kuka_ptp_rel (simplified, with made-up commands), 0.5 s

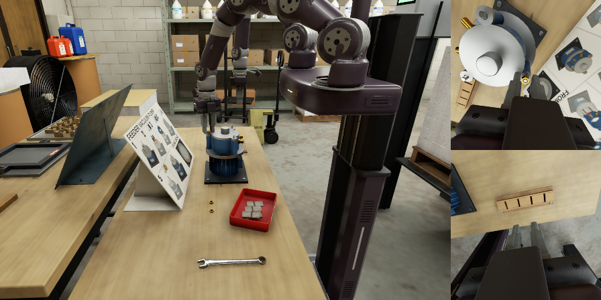R joints 46 36 13 125 2 6 -48, 272 -405 230, 1 0 -100, 1 -100 0, 20. L joints -39 54 14 81 0 30 149, 414 -97 191, -1 0 -100, 93 36 -1, 20. Torso joints 892. Base. Camera 373 894 534, -2 -92 -40, -100 3 -1

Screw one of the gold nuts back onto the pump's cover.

R: PTP_REL {A1 -0.04, A2 0.03, A3 -0.02, A4 -0.04, A5 -0.08, A6 0.03, A7 0.12}
L: PTP_REL {A1 -0.11, A2 0.13, A3 -0.08, A4 -0.16, A5 -0.28, A6 0.16, A7 1.01}
L: GRIP(0.1)
